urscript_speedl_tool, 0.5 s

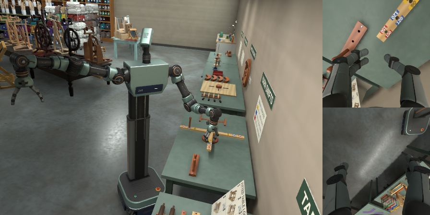R -733 575 1199, 0 100 0, 90 0 43, 126, tips 0 -75 146, 12 74 147, -12 74 147. L 435 979 1492, 0 100 0, 94 0 35, 35, tips 0 27 145, 12 -25 146, -12 -25 146. Base. Camera 1170, 2 43 90, 100 -5 0

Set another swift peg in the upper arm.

speedl(in_tool([0.000, -0.001, 0.000, 0.00, 0.00, 0.00]), a=5) # right
rq_move(0) # right
set_thumb([0.000, 0.000, 0.000]) # right
set_index([0.000, 0.000, 0.000]) # right
set_middle([0.000, 0.000, 0.000]) # right
speedl(in_tool([-0.081, -0.222, 0.036, -0.01, 0.01, 0.07]), a=5) # left
rq_move(183) # left
set_thumb([0.000, 0.000, 0.000]) # left
set_index([0.000, 0.000, 0.000]) # left
set_middle([0.000, 0.000, 0.000]) # left
set_base([0.000, 0.000, 0.000])
